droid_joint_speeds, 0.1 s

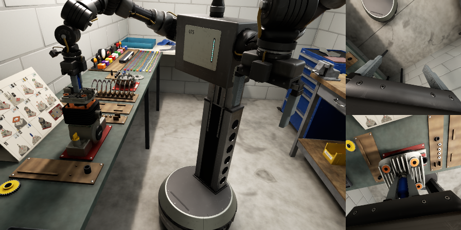R joints 114 10 -125 68 -70 33 9, 636 -181 1093, 0 0 -100, -68 -73 0, 20. L joints -20 135 20 103 -72 39 126, 440 485 1226, 0 0 -100, 0 100 0, 110. Torso joints 795. Base. Camera 866 689 1442, -57 -66 -49, -77 63 5

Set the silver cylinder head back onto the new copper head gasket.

[0.00, 0.00, 0.00, 0.00, 0.00, 0.00, 0.00, 0.90, 0.00, 0.00, 0.00, 0.00, 0.00, 0.00, 0.00, 0.00, 0.000, 0.000, 0.000, 0.00]
